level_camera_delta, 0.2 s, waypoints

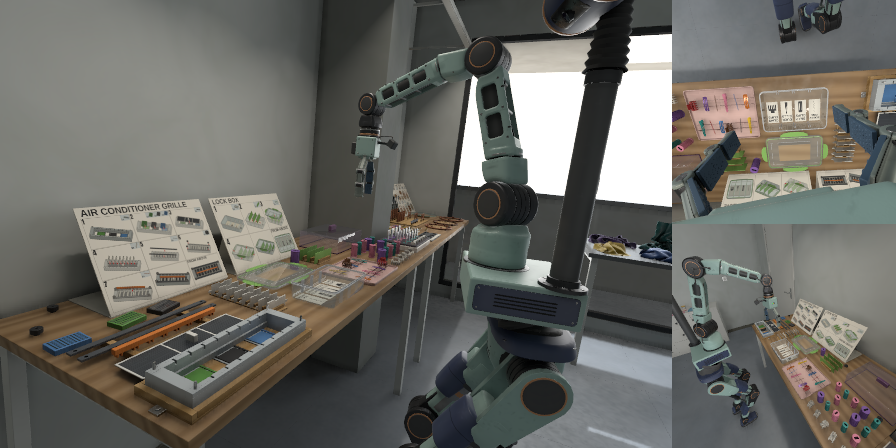R 98 112 1201, 0 100 0, -27 0 -96, 138. Base. Camera 1211, 1 17 98, 100 -8 0

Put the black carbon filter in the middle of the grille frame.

R500500500500500500500 B512527491
